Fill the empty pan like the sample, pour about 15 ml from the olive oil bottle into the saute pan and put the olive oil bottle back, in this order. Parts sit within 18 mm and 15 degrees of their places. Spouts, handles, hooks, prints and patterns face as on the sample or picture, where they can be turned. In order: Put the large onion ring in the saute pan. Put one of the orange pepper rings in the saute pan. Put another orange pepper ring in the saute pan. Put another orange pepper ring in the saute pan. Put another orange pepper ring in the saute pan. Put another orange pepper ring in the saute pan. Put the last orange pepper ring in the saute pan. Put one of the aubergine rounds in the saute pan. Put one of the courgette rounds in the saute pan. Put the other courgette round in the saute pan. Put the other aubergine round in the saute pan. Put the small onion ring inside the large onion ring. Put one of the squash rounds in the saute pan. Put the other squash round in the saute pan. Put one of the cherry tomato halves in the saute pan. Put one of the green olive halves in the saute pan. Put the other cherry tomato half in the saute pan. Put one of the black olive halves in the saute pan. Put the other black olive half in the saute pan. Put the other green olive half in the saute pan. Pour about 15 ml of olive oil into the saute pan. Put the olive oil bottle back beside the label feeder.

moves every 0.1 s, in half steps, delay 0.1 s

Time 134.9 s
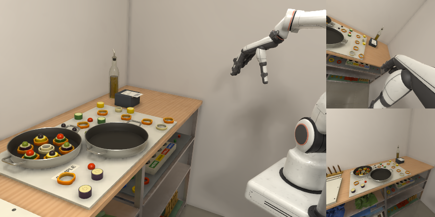C520 R605570562499600499433500574136t521485675i530648677m506649678r482650673l460647646e640506439

hold
Ri499500500m500498500
Ri497500500m500473498r500485502l500497502
Ri494500500m501437479r501441491l502469509
Ri493500499m502422446r502416458l509424494
Rm503444439r503428424l511413455
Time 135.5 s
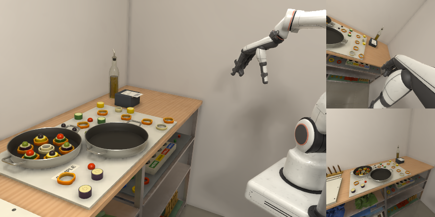C520 R605570562500600499433500574119t521485675i525648677m506601667r483609671l461627653e640506439

Rm502476456r501467433l506445432
Rr501494464l502484451
R500500500m500498491l501501481
Rm500500493r501500497l501502495
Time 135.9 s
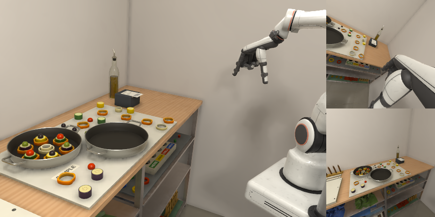C520 R605570562499600499433500574097t521484675i522643678m509562612r485557596l469554590e640506439

Rl500501495 B503499500
Rl500501496 B510498501
B521496501
Rl501500499 B532495502
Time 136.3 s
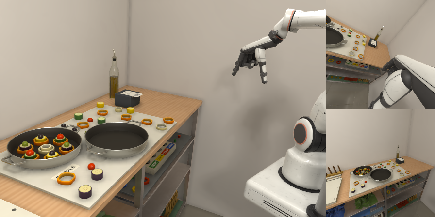C520 R604569563499600500433500574097t521484675i522643678m509562605r486557593l469556586e639506440

B541493502
B549492503
B555490503
B560489504
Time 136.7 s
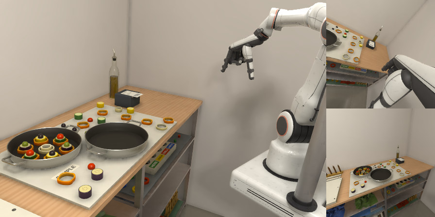C520 R592570580499600500432500573097t521484675i522643678m509562605r486557593l470556585e630506454

B563489504
B566489504
B566489504
B563489504
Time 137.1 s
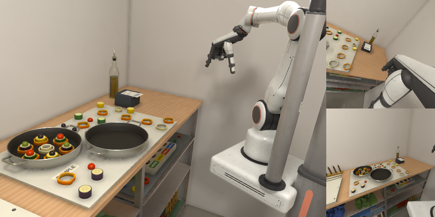C520 R575570604499600499431500573097t521484675i522643678m509562605r486557593l470556585e615506478

B560489503
B555490503
B549492503
B540493502
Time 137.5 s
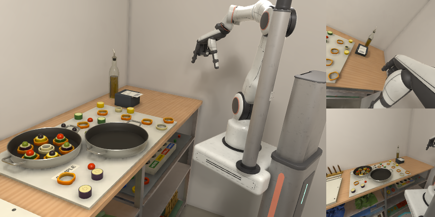C520 R559570625500600499430500572097t521484675i522643678m509562605r486557593l470556585e600506500

B531494502
B521496501
B510498501
hold
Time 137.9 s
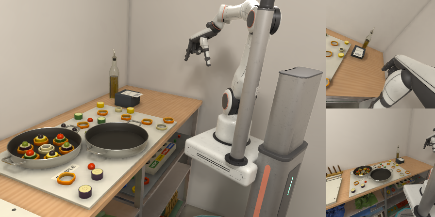C520 R552570635500600499430501571097t521484675i522643678m509562605r486557593l470556585e592506512

hold
hold
hold
R483510497t500503501i499499500
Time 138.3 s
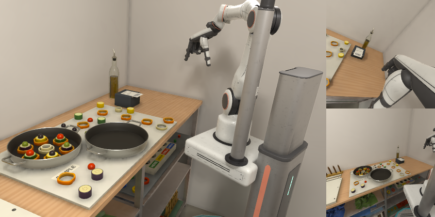C520 R552570635500600499430500571097t521484675i522643678m509562605r486557593l470556585e592506513

R463522494t500508501i499493500
R441538489500504500500t500511501i500491500
R426548483501510501500t500512500i500492499
R426552475501518501500t500512500i500492499
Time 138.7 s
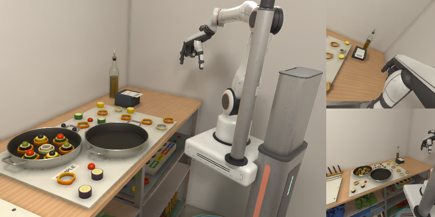C520 R542576633500600499432501573082t522494677i521634679m509562605r486557593l470556585e594506513

R435548472501526501500t500513500i500489500
R442546471503528503500t500513500i500488500
R446546466503526503500t500512500i500488500
R452542463501526501500t500512500i500489500
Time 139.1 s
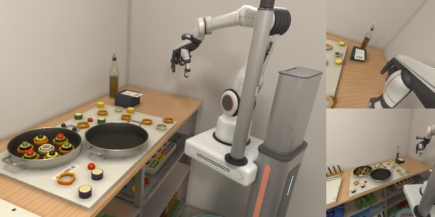C520 R529587627500600499447501584060t522510676i521621678m509562605r486557593l470556585e600506513

R455544461501526501500t500511500i500495500
R457544458501524501500t500503500i500495500
R460546452499526501500t500502500i500497500
R462548445499528501500t500499500i500499500
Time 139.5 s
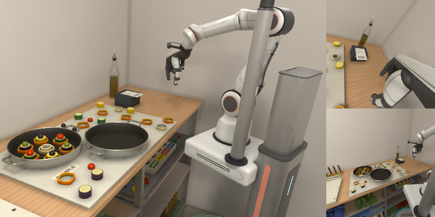C520 R520596619500600500461500592046t522520677i521613678m509562605r486557593l470556585e605506517

R463552438499530501500t500508499i501492499m500500498r500501499l500500498
R467552431499532501500t500503500i500499500m501500500r500500501l500500499
R471556424499534501500t500506500i500493500m500500499r500500499
R477556418499536501500t499499500i499503500m500500501r500500501l500500501
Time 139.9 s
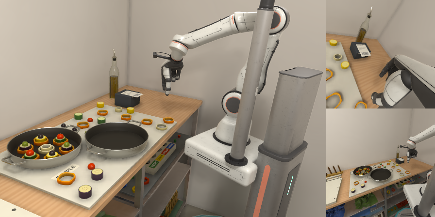C520 R512608604500600500487500599039t522524676i522608678m509562605r486557593l470556584e606505524

R481558414497536500500t500499500
R487556414497534500500i500504500
R493556411497536500500l501500500
R497552410494536500500
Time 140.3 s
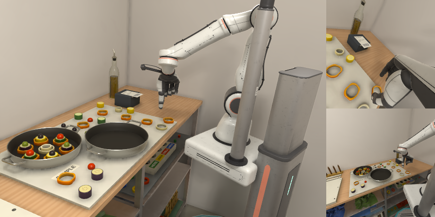C520 R508620585499600502513498599041t522524676i521610678m509562605r486557594l469556585e598503532

R501550411494534500500
R503542426494528500500
R504528450494520500500
R504516473493512499500
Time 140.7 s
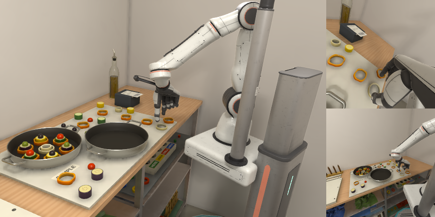C520 R508630568500600503536498593041t522523676i521610678m509562605r486557594l470556584e585503534

hold
hold
R501498501
hold
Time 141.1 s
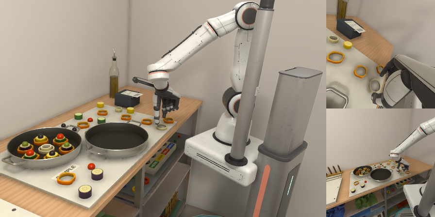C520 R509631566500600500539500592041t522523676i521610678m509562605r486557594l470556584e582503534

hold
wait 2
R503498500
hold
hold
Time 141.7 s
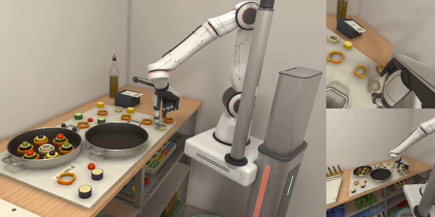C520 R509631565500600500539500592041t522523676i521610678m509562605r486557594l470556584e582503534

hold
R506518506
R509536511
R509538508
R504526504
